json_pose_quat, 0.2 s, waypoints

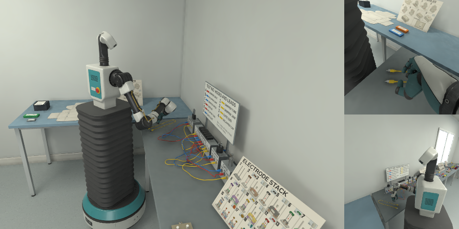R 315 -211 71, -37 18 -91, 42 91 1, 12, tips 17 28 106, 17 66 108, 6 43 74, -10 40 66, -21 39 60. Base. Camera -986 -1386 846, 74 57 -37, 62 -78 4
{"arm": {"position": [0.315, -0.211, 0.071], "rotation": [0.207, -0.211, -0.954, -0.050], "gripper": 0.012, "thumb": [0.017, 0.028, 0.106], "index": [0.017, 0.066, 0.108], "middle": [0.006, 0.043, 0.074], "ring": [-0.010, 0.040, 0.066], "little": [-0.021, 0.039, 0.060]}, "base": [0.000, 0.000, 0.000]}

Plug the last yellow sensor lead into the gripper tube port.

{"arm": {"position": [0.319, -0.205, 0.071], "rotation": [0.207, -0.211, -0.954, -0.049], "middle": [0.006, 0.044, 0.074], "ring": [-0.010, 0.040, 0.065], "little": [-0.022, 0.040, 0.059]}}
